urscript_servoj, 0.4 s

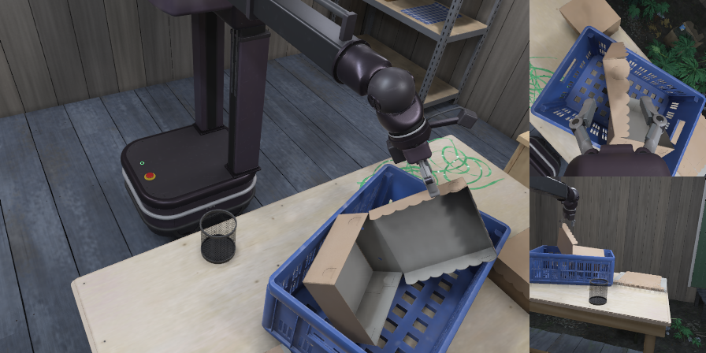R joints -89 281 281 25 -63 120, -7 1131 315, -37 46 -81, 63 77 15, 60. Torso joints 723. Camera 576 1440 821, -43 -61 -67, -85 51 8
servoj([-1.5551, 0.281, 0.281, 0.4396, -1.1014, 2.0878])
rq_move(37)
set_torso([0.723])

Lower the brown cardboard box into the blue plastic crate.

servoj([-1.5917, 0.295, 0.295, 0.2276, -1.1959, 2.2125])
